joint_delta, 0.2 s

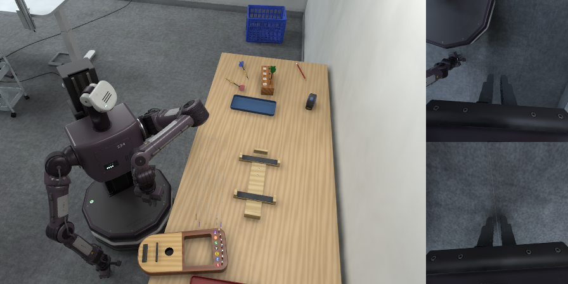R joints 33 26 -125 48 -14 -10 -118, 250 -273 14, 0 0 -100, 89 -46 0, 12. L joints 131 23 -106 120 -72 32 142, 365 44 655, 1 0 -100, 71 70 1, 12. Torso joints 312. Camera 1104 -138 1879, -55 37 -75, 56 83 1

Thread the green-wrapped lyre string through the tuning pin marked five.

R492491500480503509500500 L500499500499500500500500
